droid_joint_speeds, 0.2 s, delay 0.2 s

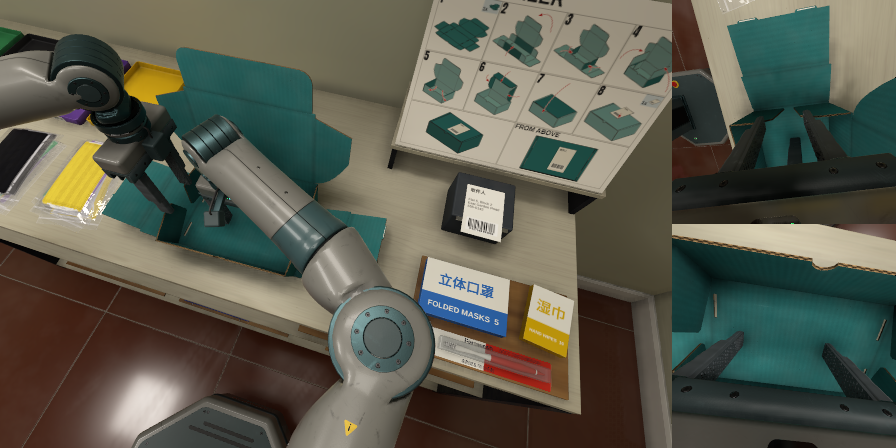R joints 93 13 -92 75 93 -89 61, 682 -25 15, 1 0 -100, -2 100 0, 128. L joints 103 23 -97 78 105 -93 -34, 671 126 93, -7 0 -100, 100 2 -7, 61. Torso joints 538. Base. Camera 446 -273 629, 42 12 -90, 29 -96 0

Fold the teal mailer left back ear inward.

[0.00, 0.00, 0.00, 0.01, 0.00, 0.00, 0.01, 0.00, -0.04, -0.11, 0.03, -0.32, 0.22, -0.22, -0.18, 0.78, 0.000, 0.000, 0.000, 0.00]
